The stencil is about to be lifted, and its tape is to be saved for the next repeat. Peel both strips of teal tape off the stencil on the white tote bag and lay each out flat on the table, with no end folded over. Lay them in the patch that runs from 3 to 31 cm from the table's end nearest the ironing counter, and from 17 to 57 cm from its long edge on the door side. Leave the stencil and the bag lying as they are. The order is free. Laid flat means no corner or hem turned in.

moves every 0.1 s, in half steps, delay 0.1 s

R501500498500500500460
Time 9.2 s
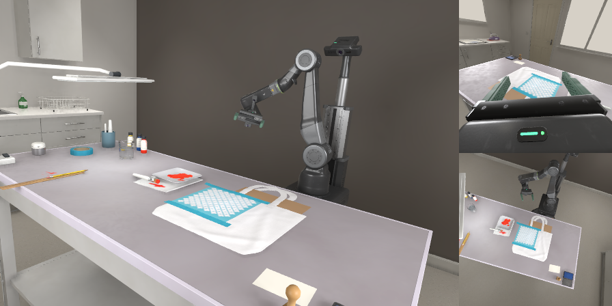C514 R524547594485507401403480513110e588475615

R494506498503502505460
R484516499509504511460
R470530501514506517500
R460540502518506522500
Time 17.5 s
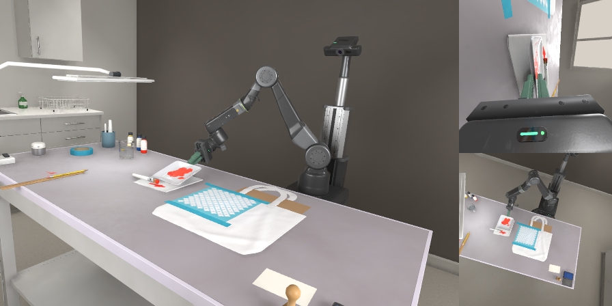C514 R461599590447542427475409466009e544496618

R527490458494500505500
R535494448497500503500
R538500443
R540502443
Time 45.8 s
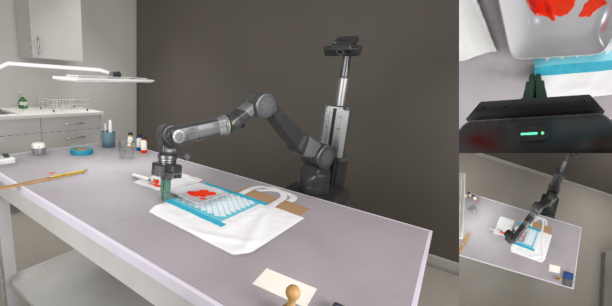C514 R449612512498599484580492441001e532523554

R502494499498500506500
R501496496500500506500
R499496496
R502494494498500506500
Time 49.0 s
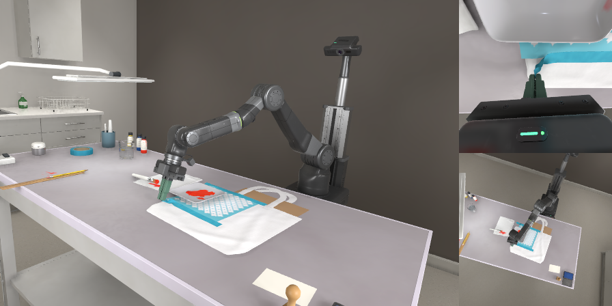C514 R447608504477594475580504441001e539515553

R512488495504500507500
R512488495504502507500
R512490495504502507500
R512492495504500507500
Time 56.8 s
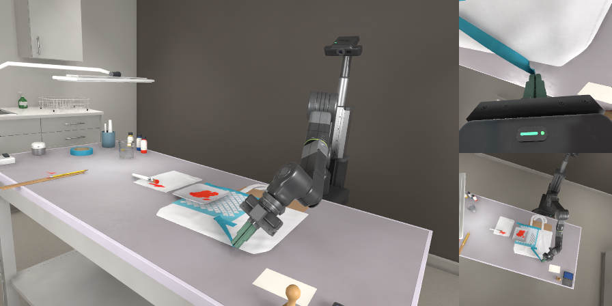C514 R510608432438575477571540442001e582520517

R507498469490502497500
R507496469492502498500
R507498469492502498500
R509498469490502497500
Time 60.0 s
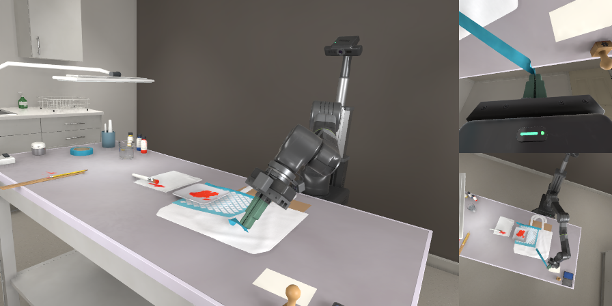C514 R514581415450582473559510420001e583525513

R495444524495514488500
R494448525495514488500
R496448528495514488500
R496450532496514486500
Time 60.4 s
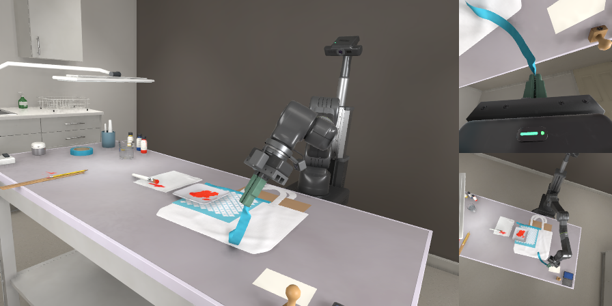C514 R513571418454585475552503415001e582523515

R494450534494514486500
R494450534494514486500
R496452534494514486500
R496452534493514488500
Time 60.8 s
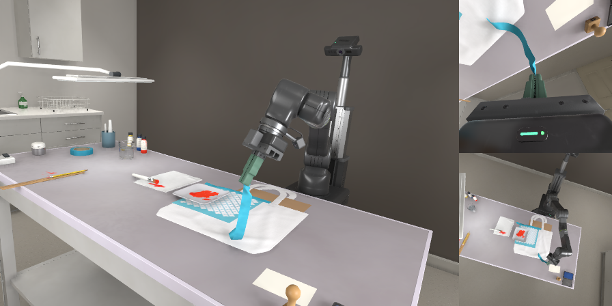C514 R512559426461589476542494409001e580516520

R495456536495512490500
R495460536495510490500
R496464534495510490500
R496466532494510492500
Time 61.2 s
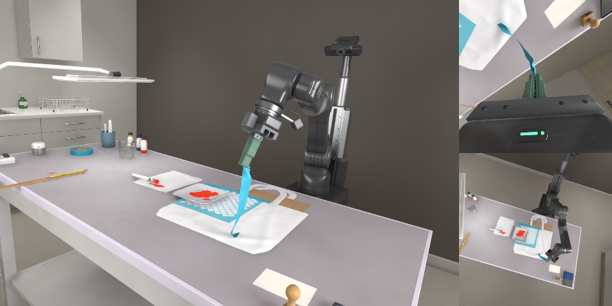C514 R511551433466590475534487407001e579510526

R496470534494510492500
R495468536494508492500
R495468536496508493500
R496470534495510494500
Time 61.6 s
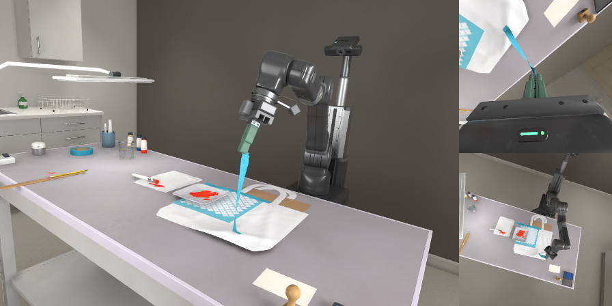C514 R510545439468591473527482406001e579505531

R496470534494510494500
R495470536494510494500
R496470534494508492500
R497474530494508492500
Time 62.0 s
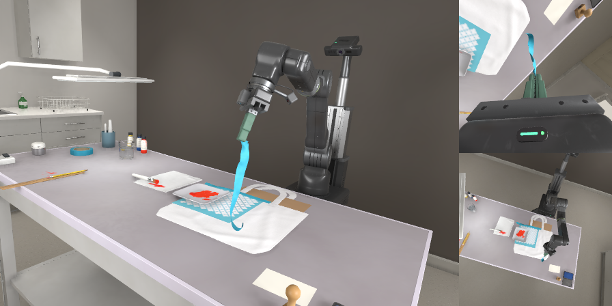C514 R510538447471591471519476405001e579499538

R495478530494510494500
R497478530494510494500
R498478529494508494500
R498478529494508494500
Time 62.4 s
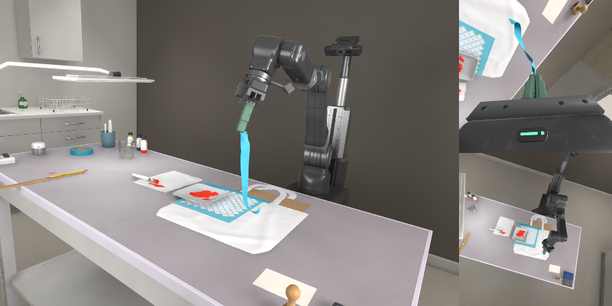C514 R509534452473591469512471405001e580495543

R498480527494508494500
R499482525493508496500
R500488515
R500494506498502499500
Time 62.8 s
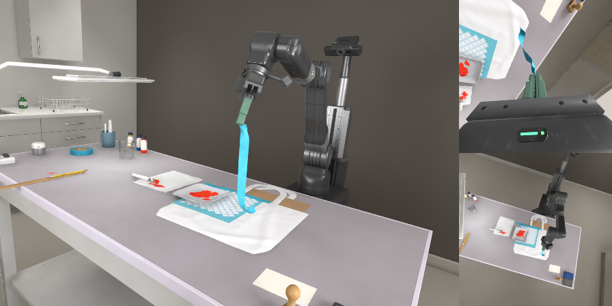C514 R508531457475590466506466406001e580492548

hold
hold
hold
hold
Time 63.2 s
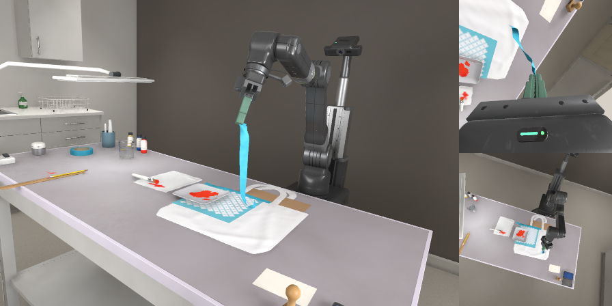C514 R508531457475590466505466406001e580491549

hold
hold
hold
hold
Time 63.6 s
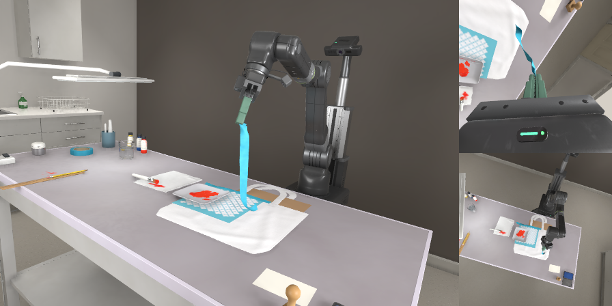C514 R508531457475590466505466406001e580491549

hold
hold
hold
hold
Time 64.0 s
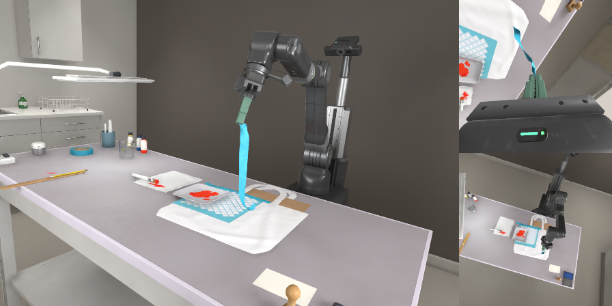C514 R508531457475590466505466406001e580491549

hold
hold
hold
hold
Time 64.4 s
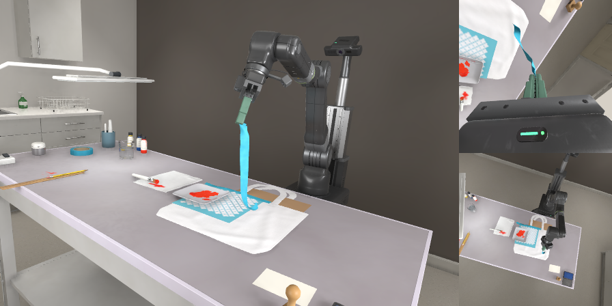C514 R508531457475590466505466406001e580491549

hold
hold
hold
hold
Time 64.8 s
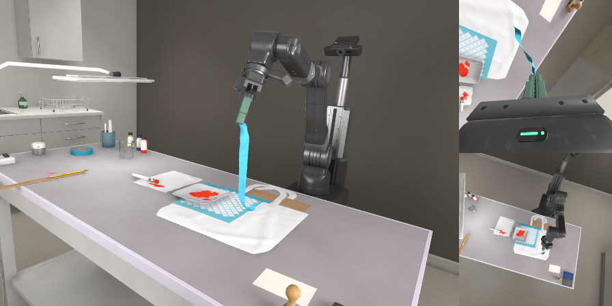C514 R508531457475590466505466406001e580491549

hold
hold
hold
hold
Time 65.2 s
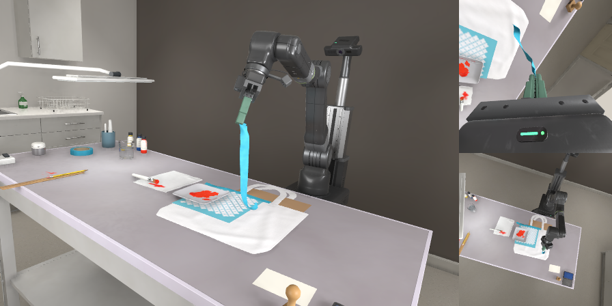C514 R508531457475590466505466406001e580491549

hold
hold
hold
hold
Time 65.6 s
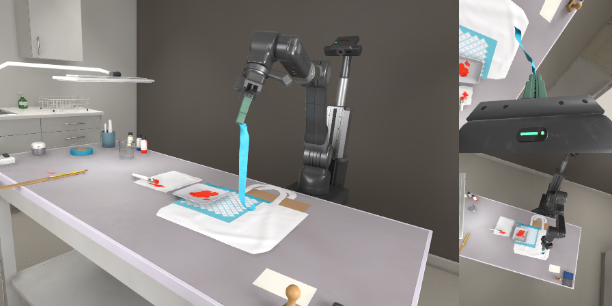C514 R508531457475590466505466406001e580491549

hold
hold
hold
R515500500500496500500
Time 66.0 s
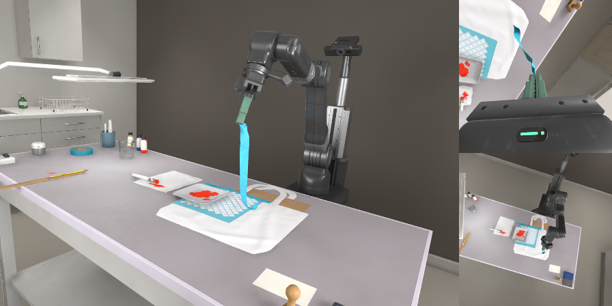C514 R508531457475590466505466406001e580491549

R530500499500494500500
R545500497498490499500
R556502494498486499500
R567502493500482500500
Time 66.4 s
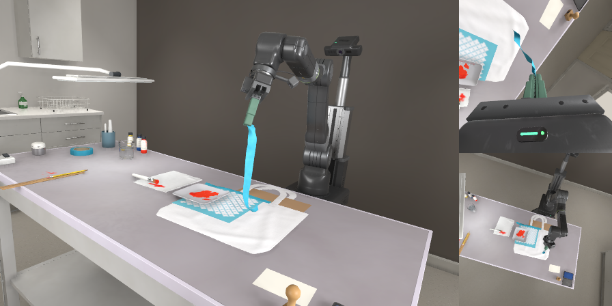C514 R517531456477590463512465407001e584488552

R580504491500480500500
R591504488500476500500
R598504488500474500500
R598504486500474500500
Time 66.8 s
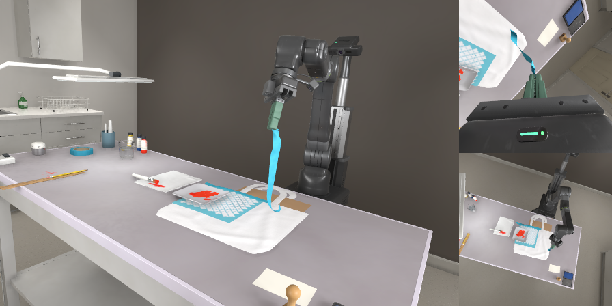C514 R533532453483590461526466410001e590486554

R600506488500474500500
R600506488501474498500
R597506490501474498500
R593508491498476499500
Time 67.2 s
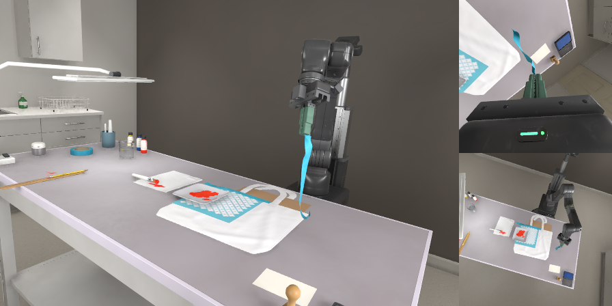C514 R554534449491591459543466416001e597483558

R588510493498478499500
R583508494500478500500
R580510493500478500500
R581512495501478498500
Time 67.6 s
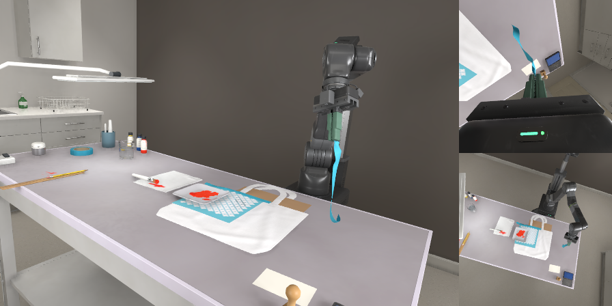C514 R575537446498590457558466426001e604481560

R581512495501478498500
R581510495500478500500
R581512495500478500500
R579512495498478499500
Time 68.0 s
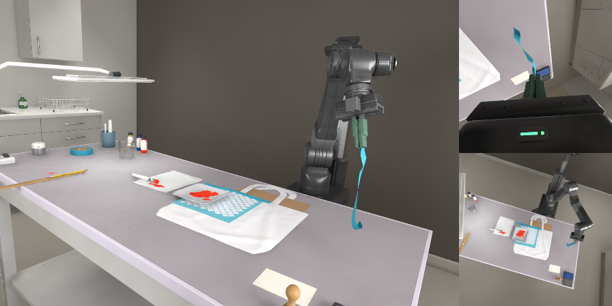C514 R592539444505591458569466436001e608481560

R576512496499478498500
R571510499501480498500
R563510498500482500500
R551506499500486500500
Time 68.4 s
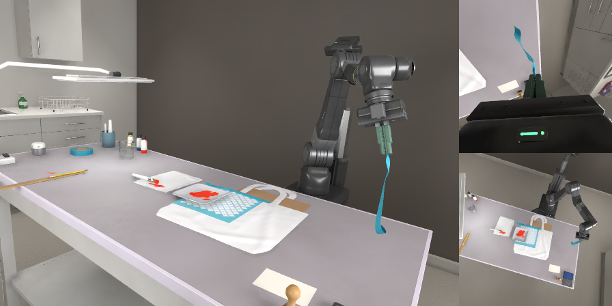C514 R608542443511591459577466447001e612482559

R538504499500490500500
R518500501500494500500
hold
R499498504
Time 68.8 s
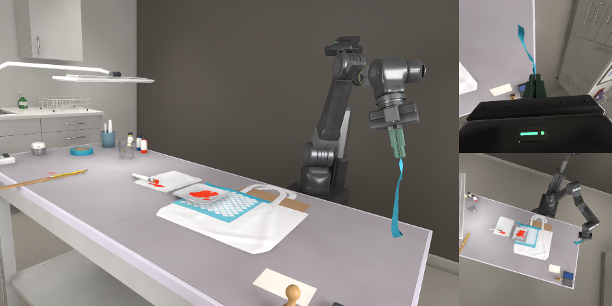C514 R613543442513591460580466450001e613482558

hold
hold
hold
R497498503
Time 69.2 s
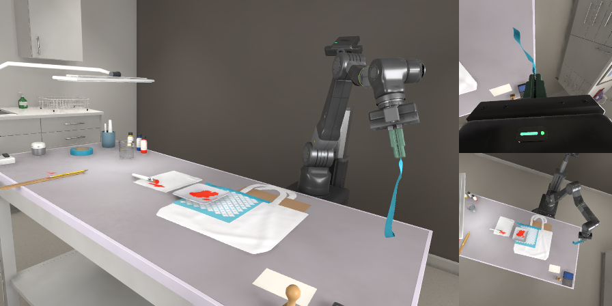C514 R613543442513591460580466450001e613482558

hold
R497498503
hold
hold
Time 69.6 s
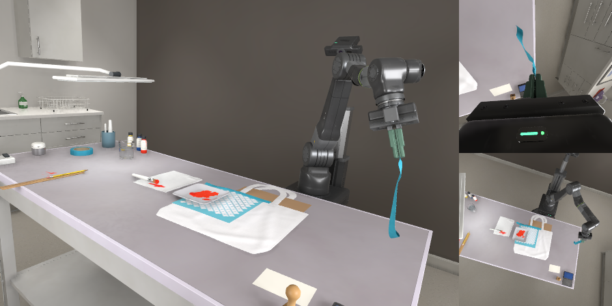C514 R613543442513591460580466450001e613482558

hold
hold
hold
hold
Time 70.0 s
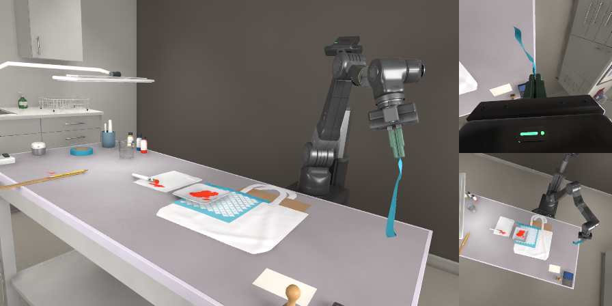C514 R613543442513591460580466450001e613482558

hold
hold
hold
hold
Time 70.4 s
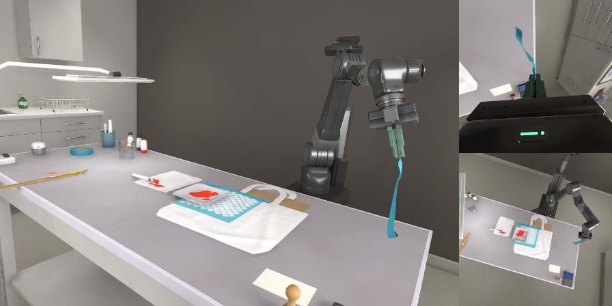C514 R613543442513591460580466450001e613482558

hold
hold
hold
hold
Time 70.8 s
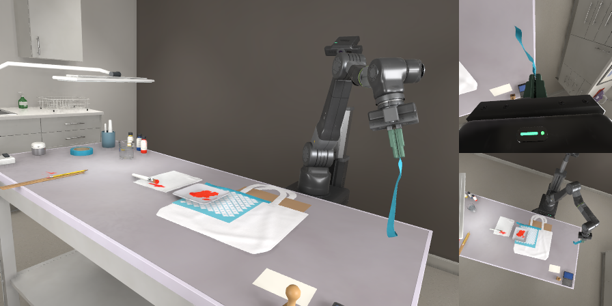C514 R613543442513591460580466450001e613482558

hold
R499500504
R502512509
R504524514
R504530514
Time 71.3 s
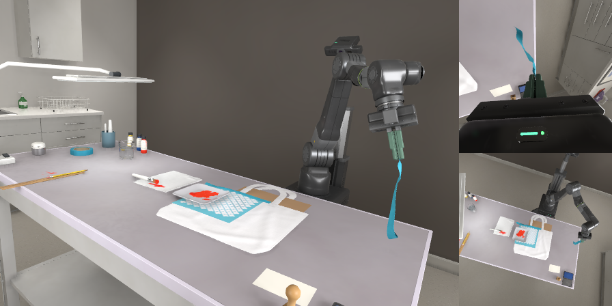C514 R613546443513591460580466450001e613482559

R502534513
R499534510
R498532506499498502500
R495530503501496502500
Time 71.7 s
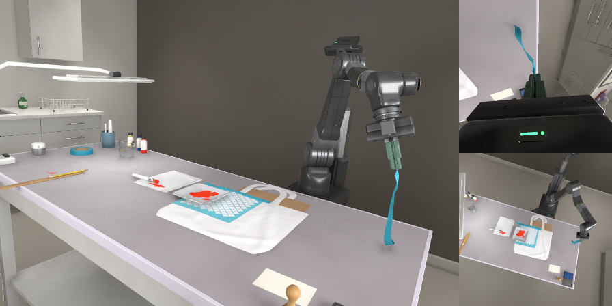C514 R613554445513591460580467451001e613482559

R492528500501496502500
R489528497501496504500
R487526494501494504500
R486522492503490505500
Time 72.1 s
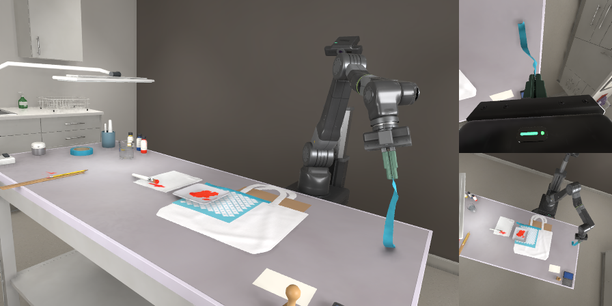C514 R611560443512592462583469453001e613483556

R484518491503488505500
R486514492502488507500
R485512493502488507500
R485510493502488507500
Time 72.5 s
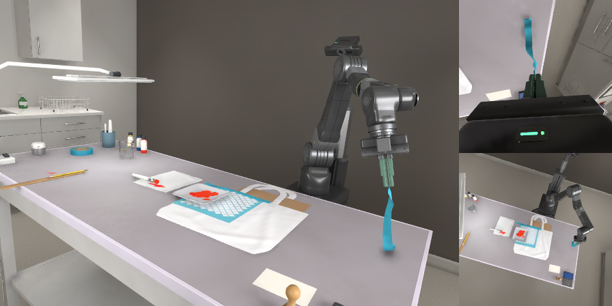C514 R609563441511593464587474459001e613485552

R485512493503488505500
R488512492501488504500
R488512492501488504500
R487512494502486507500
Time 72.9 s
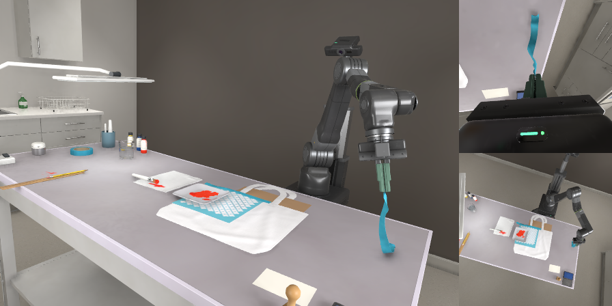C514 R606566439511594467592478467001e612487548

R487512494502486507500
R487512494500486506500
R487512494500486506500
R489512495501486504500
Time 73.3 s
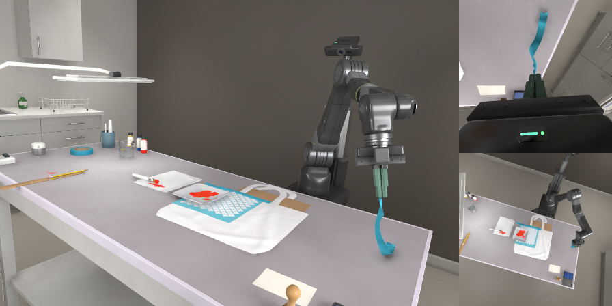C514 R603570437510595469596483478001e611490544

R489512495501486504500
R489514497500486506500
R489514497500486506500
R491514495498486506500
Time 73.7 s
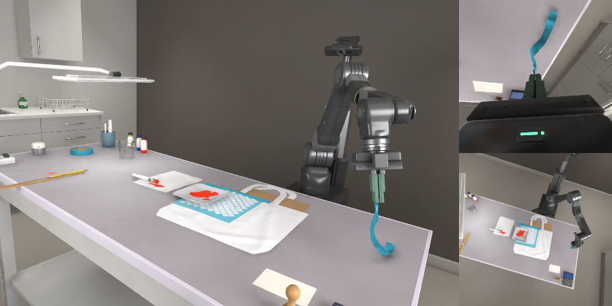C514 R601573435509595471598487488001e610492540

R489512495498486506500
R489512495500486506500
R489512495501486504500
R489514495501486504500
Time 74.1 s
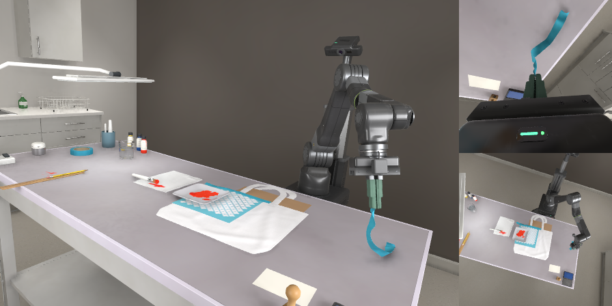C514 R599577433508596472600491498001e609494538

R487512496500486506500
R489512495500486506500
R489514495500486506500
R489514495500486506500
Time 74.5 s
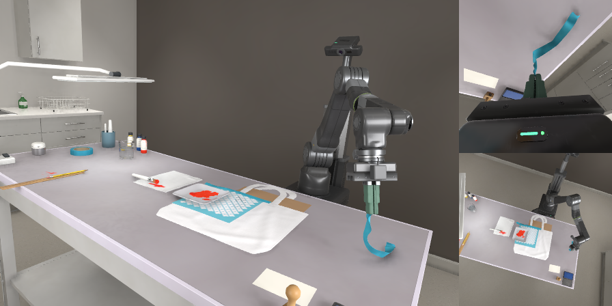C514 R596580432507596473600495509001e609496535

R489512495500486506500
R489512495501486504500
R491512495501488504500
R494506498501492504500
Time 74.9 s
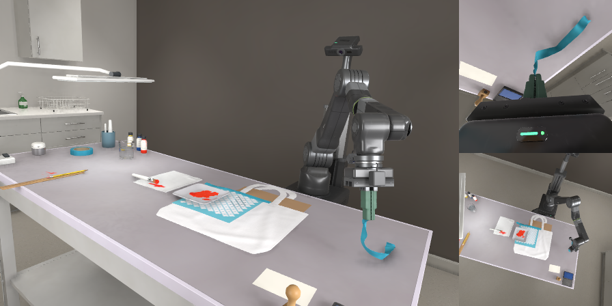C514 R594583430506597475598499518001e608499532

R498500501499496502500
hold
hold
hold
